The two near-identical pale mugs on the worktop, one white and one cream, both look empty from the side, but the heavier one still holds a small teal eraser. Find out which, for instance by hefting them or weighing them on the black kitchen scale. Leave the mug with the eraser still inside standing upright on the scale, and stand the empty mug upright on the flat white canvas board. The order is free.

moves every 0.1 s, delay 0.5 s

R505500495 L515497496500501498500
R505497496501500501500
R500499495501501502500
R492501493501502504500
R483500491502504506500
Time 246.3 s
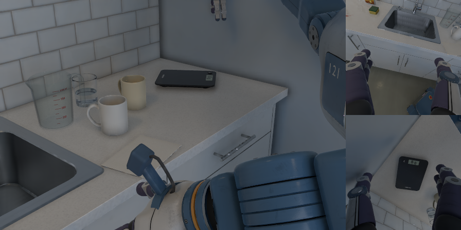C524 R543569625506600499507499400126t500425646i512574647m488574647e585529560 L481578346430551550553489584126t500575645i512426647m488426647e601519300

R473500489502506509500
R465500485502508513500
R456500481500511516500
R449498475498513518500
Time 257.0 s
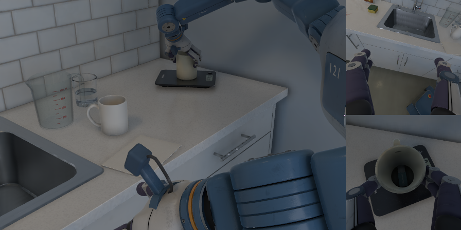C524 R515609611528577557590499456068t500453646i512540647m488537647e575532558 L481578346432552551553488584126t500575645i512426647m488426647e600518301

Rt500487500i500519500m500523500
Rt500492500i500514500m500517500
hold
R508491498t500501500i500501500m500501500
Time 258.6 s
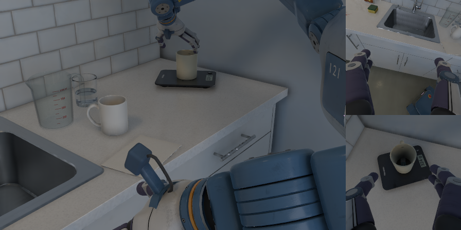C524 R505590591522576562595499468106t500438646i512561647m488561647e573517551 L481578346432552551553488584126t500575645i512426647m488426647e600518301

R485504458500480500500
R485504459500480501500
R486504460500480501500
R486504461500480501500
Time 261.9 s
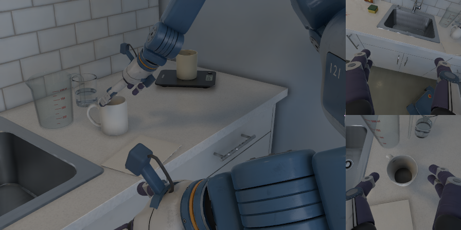C524 R464604510445573540559500581092t500445646i512555647m488555647e547496495 L482578346432552551553488584126t500575645i512426647m488426647e600518301

Rt500501500
Rt500512500i500491499m500490499
Rt500522498i500483497m500482497
Rt500525497i500481497m500480497
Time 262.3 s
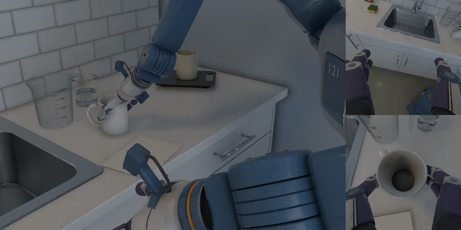C524 R460615513445573540559499581074t500451646i512542647m488543647e541503496 L481578346432552551553488584126t500575645i512426647m488426647e600518301

Rt500527495i500478496m500477496
R504492501
R504483501
R503475501i500478496
R504473501500500500500
R504481501
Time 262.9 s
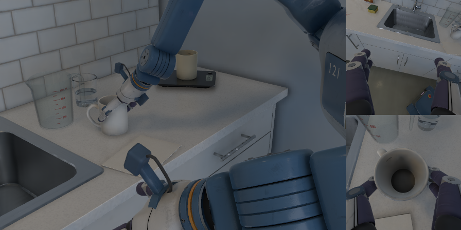C524 R460615513445573540559500581070t500454646i512540647m488541647e541503496 L481578346432552551553488584126t500575645i512426647m488426647e600518301

hold
hold
hold
R509499494500497500500
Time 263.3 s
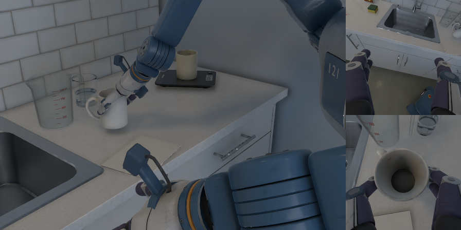C524 R460607513445573540558500581069t500454645i512540647m488541647e545498497 L481578346432552551553488584126t500575645i512426647m488426647e600518301

R515499485500493500500
R521500477500489500500
R523502472500486500500
R524502470500484500500
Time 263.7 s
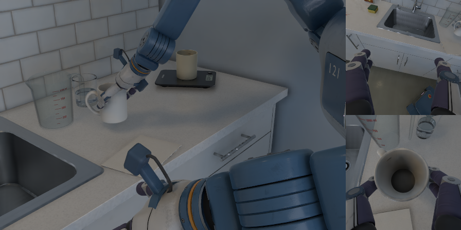C524 R459605513445574540558500581069t500454645i512540647m488541647e546497497 L481578346432552551553488584126t500575645i512426647m488426647e600518301

R523503470500483499500
R523502469500483499500
R525502467500483499500
R525502467500483500500
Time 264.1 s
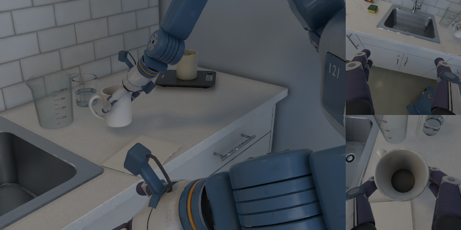C524 R465606503440574531546500589069t500454645i512540647m488541647e549494493 L481578346432552551553488584126t500575645i512426647m488426647e600518301

R523504469500484499500
R519508474500486499500
R516512480500489499500
R510514488500493500500
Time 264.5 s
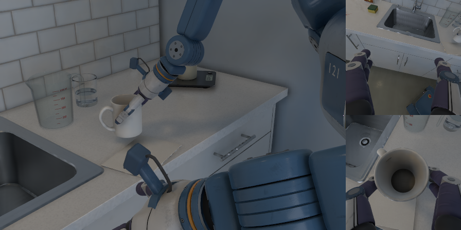C524 R473607490435574517524499597069t500454645i512540647m488541647e553490485 L481578346432552551553488584126t500575645i512426647m488426647e600518301

R506514493
R503508497499499500500
hold
hold
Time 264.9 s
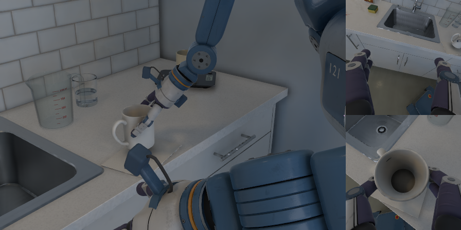C524 R480610479434575504504498600069t500454645i512540647m488541647e554490476 L481578346432552551553488584126t500575645i512426647m488426647e600518301

hold
Rt500520498i500483498m500483498
Rt500507500i500494500m500494500
Rt500499500i500501500m500501500
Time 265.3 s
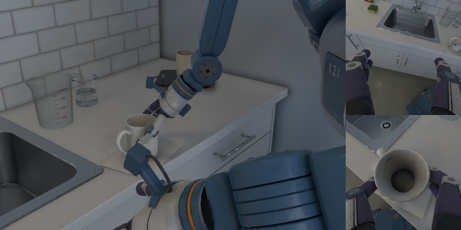C524 R481614477434575502501499600069t500454645i512540647m488541647e551493474 L481578346432552551553488584126t500575645i512426647m488426647e600518301

Rt500497500i500503500m500503500
R501499500t500495500i500505500m500505500
R501499500t500484500i500519500m500518500
Rt500484500i500519500m500518500
Rt500491500i500514499m500513499
R502498500i500505499m500504499
R503494500
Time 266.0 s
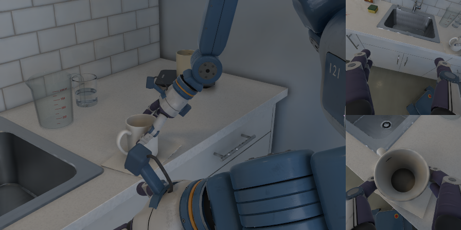C524 R481614477434575502501499600076t500450645i512543647m488544647e551493474 L481578346432552551553488584126t500575645i512426647m488426647e600518301

R507486500
R512476499
R517465499
R518460499
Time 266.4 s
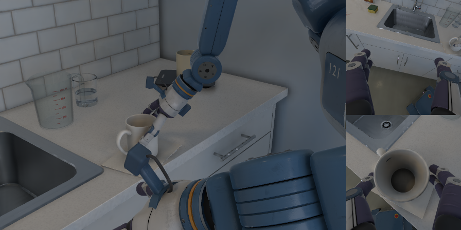C524 R481614477434575502501499600106t500437645i512561647m488561647e551493475 L481578346432552551553488584126t500575645i512426647m488426647e600518301

R515463499
R510473499
R505486499
hold
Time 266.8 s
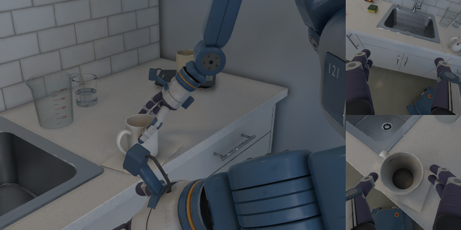C524 R485605477434575502501499600106t500438645i512561647m488561647e560486473 L481578346432552551553488584126t500575645i512426647m488426647e600518301

hold
hold
hold
hold
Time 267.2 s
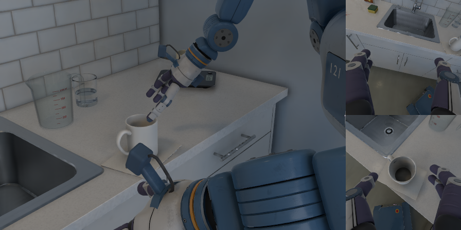C524 R489594477434575502501499600106t500438645i512561647m488561647e573480473 L482578346432552551553488584126t500575645i512426647m488426647e600518301

R502498497
hold
hold
hold
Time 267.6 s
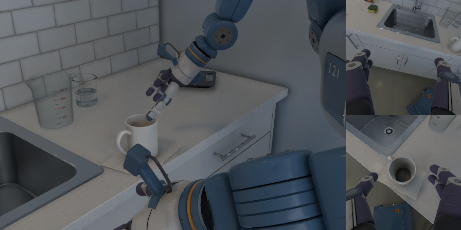C524 R489594477434575502501499600106t500438645i512561647m488561647e573480473 L481578346432552551553488584126t500575645i512426647m488426647e600518301

hold
R501494504500503501500
R499489509500506501500
R498487512500509500500
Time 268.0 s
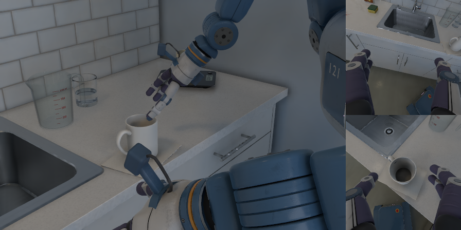C524 R489594477434575502501499600106t500438645i512561647m488561647e574480471 L481578346432552551553488584126t500575645i512426647m488426647e600518301

R498488512500510498500
R499490511500511498500
R499491509500512500500
R499493510500512501500
R499493511500511501500
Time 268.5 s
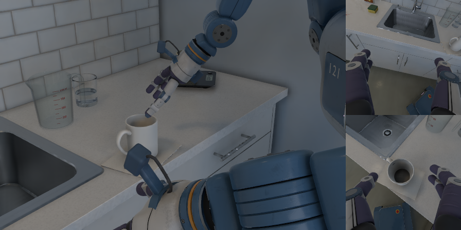C524 R488592479434575505507499600106t500438645i512561647m488561647e576479475 L481578346432552551553488584126t500575645i512426647m488426647e600518301

R499493513500512501500
R498493515500512501500
R497493514500512501500
R498494513500511500500
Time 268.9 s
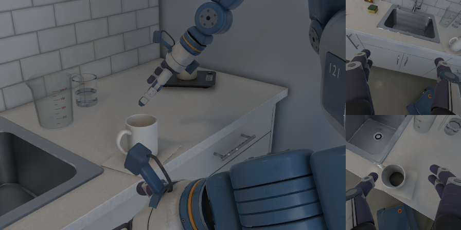C524 R486587485436576515522499597106t500438645i512561647m488561647e578478475 L481578346432552551553488584126t500575645i512426647m488426647e600518301

R500497508
hold
hold
hold
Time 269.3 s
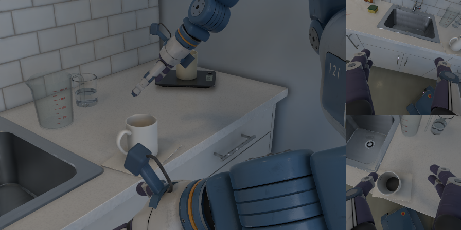C524 R485584491439575525537500593106t500438645i512561647m488561647e578477477 L481578346432552551553488584126t500575645i512426647m488426647e600518301

hold
R502500500
hold
hold
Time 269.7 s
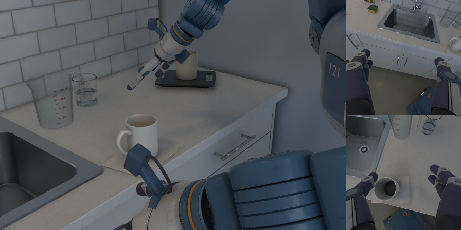C524 R484583493441575529544500590106t500438645i512561647m488561647e578477478 L481578346432552551553488584126t500575645i512426647m488426647e600518301

hold
hold
hold
hold
hold
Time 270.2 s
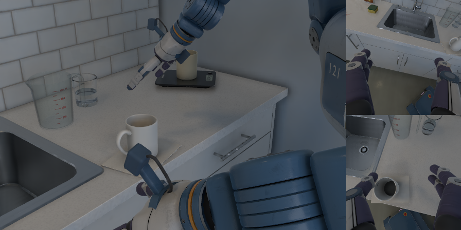C524 R484583493441575529544500590106t500438645i512561647m488561647e578478478 L481578346432552551553488584126t500575645i512426647m488426647e600518301

hold
hold
hold
hold
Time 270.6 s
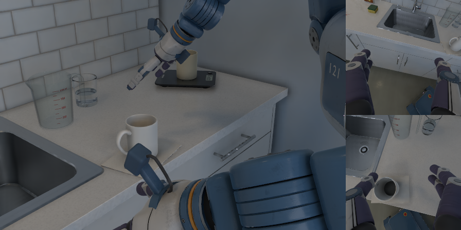C524 R484583493441575529544500590106t500438645i512561647m488561647e578478478 L481578346432552551553488584126t500575645i512426647m488426647e600518301

hold
hold
hold
hold
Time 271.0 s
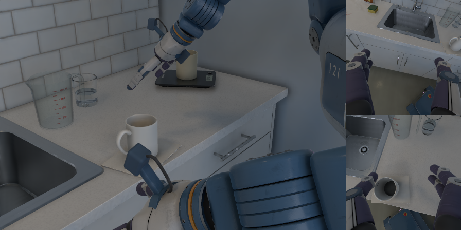C524 R484583493441575529544500590106t500438645i512561647m488561647e578478478 L481578346432552551553488584126t500575645i512426647m488426647e600518301

done
